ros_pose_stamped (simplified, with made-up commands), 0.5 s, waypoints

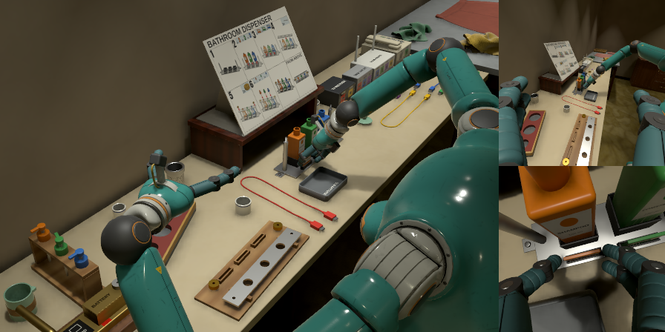R 576 -426 36, 51 -3 -86, -21 -98 -8, 50, tips 0 -34 145, 12 33 147, -12 33 147. L 427 259 422, 28 -96 -7, -96 -29 5, 126, tips 0 75 145, 12 -74 147, -12 -74 147. Base. Camera -149 883 969, 49 -68 -54, -81 -59 0
right_pose: {position: {x: 0.5762, y: -0.4255, z: 0.0359}, orientation: {x: -0.957, y: 0.111, z: -0.266, w: 0.013}}
right_gripper: {position: 0.0502}
right_thumb: {thumb_x: 0.0000, thumb_y: -0.0342, thumb_z: 0.1452}
right_index: {index_x: 0.0115, index_y: 0.0332, index_z: 0.1467}
right_middle: {middle_x: -0.0115, middle_y: 0.0330, middle_z: 0.1466}
left_pose: {position: {x: 0.4271, y: 0.2587, z: 0.4220}, orientation: {x: 0.597, y: -0.423, z: 0.536, w: 0.422}}
left_gripper: {position: 0.1261}
left_thumb: {thumb_x: 0.0000, thumb_y: 0.0751, thumb_z: 0.1454}
left_index: {index_x: 0.0115, index_y: -0.0741, index_z: 0.1465}
left_middle: {middle_x: -0.0115, middle_y: -0.0741, middle_z: 0.1465}
base: {forward: 0.0000, left: 0.0000, turn_left: 0.000}

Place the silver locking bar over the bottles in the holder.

right_pose: {position: {x: 0.5554, y: -0.4236, z: 0.0924}, orientation: {x: -0.953, y: 0.117, z: -0.281, w: -0.007}}
right_gripper: {position: 0.0577}
right_thumb: {thumb_x: 0.0000, thumb_y: -0.0382, thumb_z: 0.1452}
right_index: {index_x: 0.0115, index_y: 0.0372, index_z: 0.1467}
right_middle: {middle_x: -0.0115, middle_y: 0.0370, middle_z: 0.1467}
base: {forward: 0.0002, left: -0.0001, turn_left: 0.000}
